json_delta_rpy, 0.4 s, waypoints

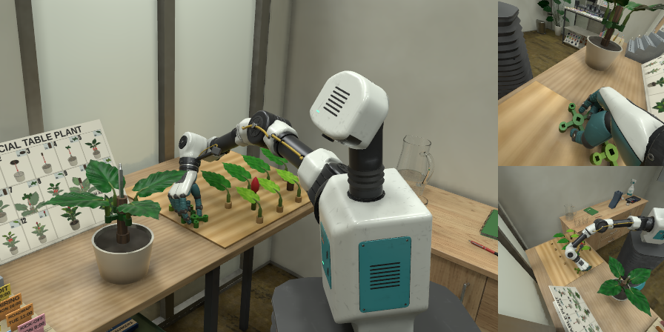R 368 -555 25, -31 22 -93, 58 81 0, 22, tips 15 21 124, 15 72 126, 7 44 74, -10 40 66, -22 39 59. Base. Camera 352 879 823, -9 -91 -40, -100 7 6

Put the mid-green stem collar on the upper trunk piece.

{"arm": {"position": {"x": -0.1, "y": -0.7, "z": -0.7}, "rotation": {"roll": -0.1, "pitch": 0.0, "yaw": 0.5}, "grip": 0.10, "thumb": {"thumb_x": 0.1, "thumb_y": 7.8, "thumb_z": 0.0}, "index": {"index_x": 0.1, "index_y": -10.8, "index_z": 0.1}, "middle": {"middle_x": 0.0, "middle_y": 0.1, "middle_z": -0.6}, "ring": {"ring_x": 0.0, "ring_y": 0.0, "ring_z": 0.1}, "little": {"little_x": 0.5, "little_y": -0.2, "little_z": 0.1}}, "base": {"forward": 0.6, "left": 0.2, "turn_left": 0.0}}
